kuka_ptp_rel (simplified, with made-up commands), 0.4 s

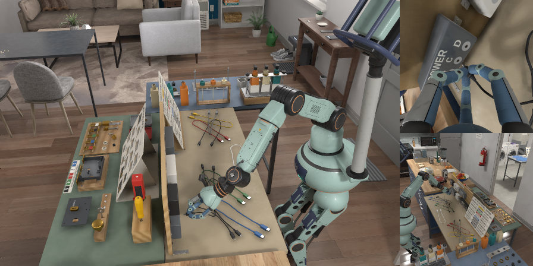R joints -33 47 86 -94 27 -66, 655 309 939, 74 -1 -67, -67 -1 -74, 4, tips 0 -5 144, 12 6 146, -11 5 146. Torso joints 293. Base. Camera 706 1237 1965, -9 -82 -57, -99 12 -2

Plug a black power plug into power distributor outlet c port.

PTP_REL {A1 0.09, A2 0.47, A3 0.50, A4 -7.19, A5 0.84, A6 6.59}
GRIP(0.0)
